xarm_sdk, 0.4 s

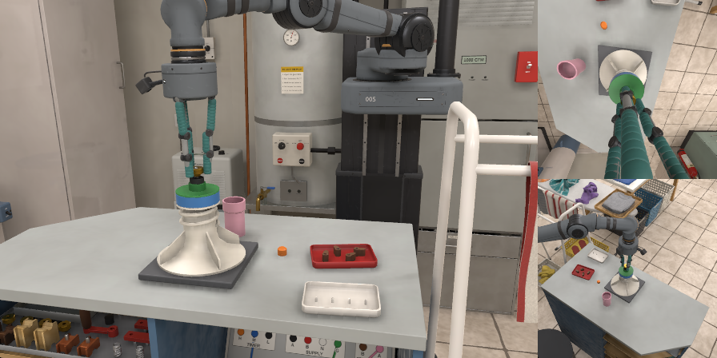R 552 -341 207, 0 0 -100, 66 75 0, 29. Camera 1385 13 436, -93 -23 -28, -24 97 -2
arm.set_servo_cartesian([552.1, -341.2, 207.2, 179.9, 0.2, 138.9])
arm.set_gripper_position(190)

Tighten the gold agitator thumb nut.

arm.set_servo_cartesian([550.9, -341.0, 206.6, 180.0, 0.2, 174.9])
arm.set_gripper_position(281)
